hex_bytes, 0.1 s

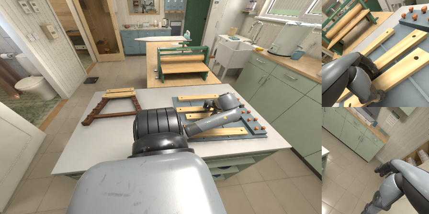R 540 247 -85, 0 100 0, 99 0 12, 96, tips 17 -13 122, 29 106 123, 6 107 125, -18 107 121. L 321 525 478, 0 100 0, 5 0 -100, 46, tips 17 -16 124, 26 -78 125, 6 -78 125, -13 -40 66. Base. Head 83 45. Camera 587, 0 70 71, 100 0 0

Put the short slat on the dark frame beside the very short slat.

8008008008008008000008008008008008008008008008008008008007FD7FD8407F080D80086F800800800800800800800800800800800800800800800800800
